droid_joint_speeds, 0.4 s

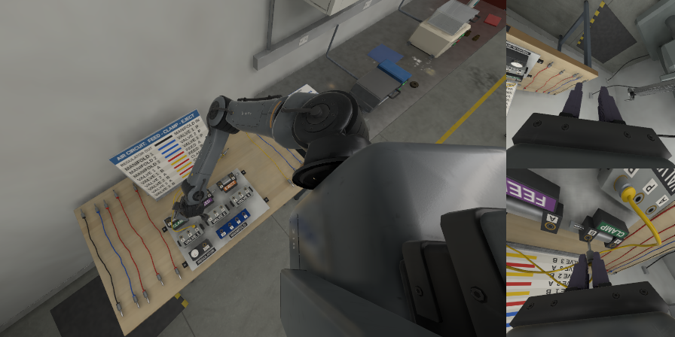R joints 51 36 -102 86 -15 -51 118, 513 -193 109, 57 -8 -82, 15 99 1, 12. L joints -48 27 -8 130 10 -38 6, 301 277 216, 68 -1 -73, 18 97 16, 31. Torso joints 736. Base. Head -87 67. Camera 163 -58 965, 2 -39 -92, -100 -5 0

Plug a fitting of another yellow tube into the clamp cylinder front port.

[-0.02, -0.04, -0.02, -0.08, 0.06, 0.04, -0.03, 1.00, 0.00, 0.00, 0.00, 0.00, 0.00, 0.00, 0.00, 0.67, 0.000, 0.000, 0.000, 0.000, 0.00, 0.00]
